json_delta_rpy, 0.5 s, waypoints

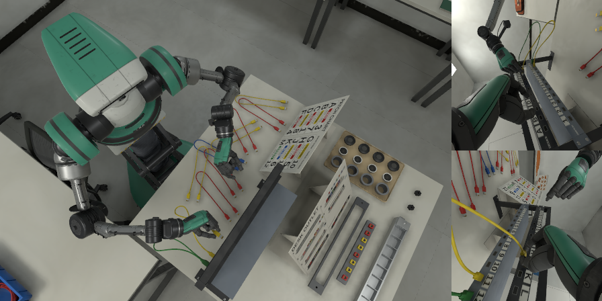R 611 -60 284, 78 18 -60, -20 98 4, 3, tips 15 33 124, 16 58 125, 7 45 63, -10 43 56, -22 42 51. L 515 136 319, 81 8 -58, -10 99 0, 15, tips 15 -25 125, 15 -68 126, 7 -44 75, -10 -41 66, -21 -40 59. Base. Camera 705 -97 1310, -26 25 -93, 70 72 0

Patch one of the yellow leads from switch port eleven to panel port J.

{"right": {"position": {"x": 10.7, "y": -0.5, "z": -0.1}, "rotation": {"roll": -2.1, "pitch": 4.2, "yaw": -1.2}, "grip": 0.00, "thumb": {"thumb_x": 1.4, "thumb_y": 8.9, "thumb_z": -2.7}, "index": {"index_x": 1.1, "index_y": -8.7, "index_z": -2.3}, "middle": {"middle_x": 0.0, "middle_y": 0.0, "middle_z": -0.1}, "ring": {"ring_x": -0.1, "ring_y": -0.4, "ring_z": 0.1}, "little": {"little_x": 0.5, "little_y": -0.5, "little_z": 0.2}}, "left": {"thumb": {"thumb_x": 0.1, "thumb_y": -0.5, "thumb_z": 0.0}, "index": {"index_x": -0.2, "index_y": 0.5, "index_z": 0.0}, "middle": {"middle_x": -0.1, "middle_y": 0.1, "middle_z": 0.0}, "ring": {"ring_x": -0.3, "ring_y": 0.6, "ring_z": -0.1}, "little": {"little_x": 0.3, "little_y": 0.1, "little_z": -0.6}}}
